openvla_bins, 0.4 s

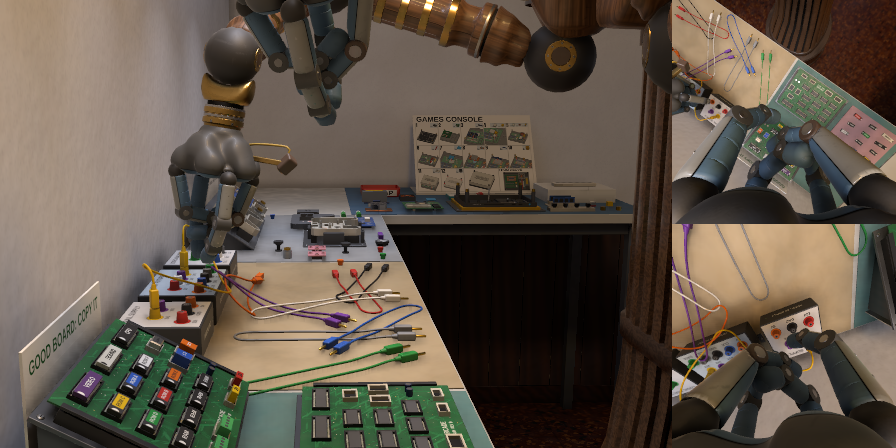R -194 36 1138, -17 98 9, -87 -10 -48, 0, tips 0 20 149, 20 0 179, 0 -24 108, -20 0 179. L -9 -127 799, 20 86 48, 97 -11 -22, 0, tips 0 -19 150, 20 0 179, 0 24 109, -20 0 179. Base. Camera 383, 0 -98 -18

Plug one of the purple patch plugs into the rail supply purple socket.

154 128 147 139 176 103 0 128 128 129 128 128 128 128 128 128 128 128 128 128 128 128 128 128 128 0 128 128 126 128 128 128 128 128 128 128 128 128 128 128 128
